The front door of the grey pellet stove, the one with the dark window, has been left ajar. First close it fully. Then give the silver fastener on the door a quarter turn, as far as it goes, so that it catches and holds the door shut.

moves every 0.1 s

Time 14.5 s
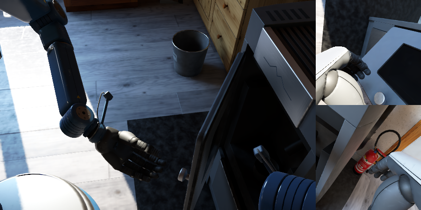C548 R579664302500600501599500516136t521485675i530648677m506649678r482650673l460647646e480608207 L504706373590500456489403477093t522490677i530376678m506376678r482375673l461373655e403649485

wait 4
L499499501
hold
hold
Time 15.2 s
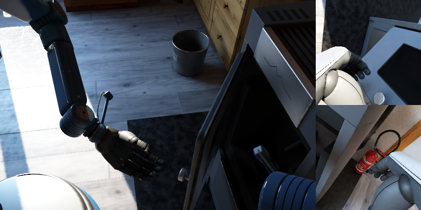C548 R579664302500600501599500516136t521485675i530648677m506649678r482650673l460647646e480608207 L504706373590500456489403477093t522490677i530376678m506376678r482375673l461373655e403649486

L500499499t500499500i500499500l500501500
L507500495t500496500i500503500m500504500r500504500l500506501
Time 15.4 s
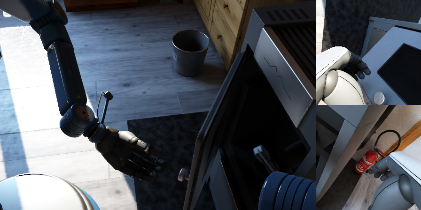C548 R579664302500600501599500516136t521485675i530648677m506649678r482650673l460647646e480608207 L504706373590500456489403477093t522490677i530376678m506376678r482375673l461374655e403649485

L516501489t500492500i500506500m500507500r500507500l500509500
L524502483t500490500i500510500m500510500r500510500l500510500
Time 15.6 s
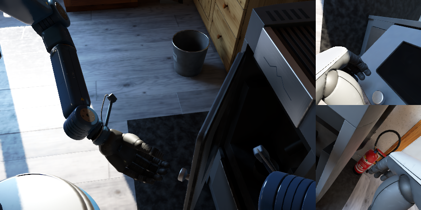C548 R579664302500600501599500516136t521485675i530648677m506649678r482650673l460647646e480608207 L508706370590500456489403477083t522485677i530380678m506381678r482381673l461381655e406651483

L527502481t500489500i500510500m500511500r500511500l500510500
L526501484t500490500i500511500m500511500r500511500l500510500
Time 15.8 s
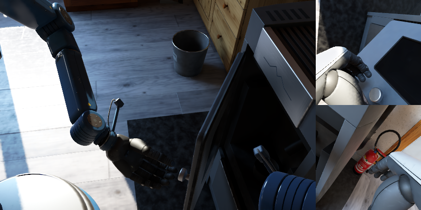C548 R579664302500600501599500516136t521485675i530648677m506649678r482650673l460647646e480608207 L514707366590500456488403477069t522478677i530387678m506388678r482388673l461387655e410653479

L522500488t500490500i500511500m500511500r500511500l500510500
L516499491t500491500i500511500m500510500r500511500l500510500
